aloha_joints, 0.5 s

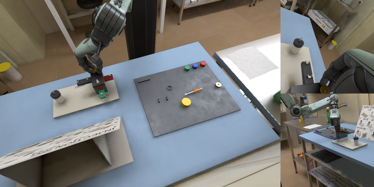R joints -9 18 86 -38 -113 97, 570 -49 134, 0 0 -100, -19 -98 0, 17, tips 17 36 149, 31 74 150, 7 72 150, -14 52 68. Torso joints 839. Base. Camera 936 246 600, -51 -14 -85, -20 98 -4
[-0.152, 0.308, 1.506, -0.663, -1.965, 1.695, 0.15, 0.017, 0.036, 0.149, 0.031, 0.074, 0.150, 0.007, 0.072, 0.150, -0.014, 0.052, 0.068, 0.839, 0.000, 0.000, 0.000]

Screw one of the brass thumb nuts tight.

[-0.157, 0.219, 1.634, -0.670, -1.824, 1.426, 0.26, 0.018, 0.031, 0.149, 0.031, 0.081, 0.150, 0.007, 0.082, 0.150, -0.014, 0.050, 0.073, 0.839, 0.000, 0.000, 0.000]
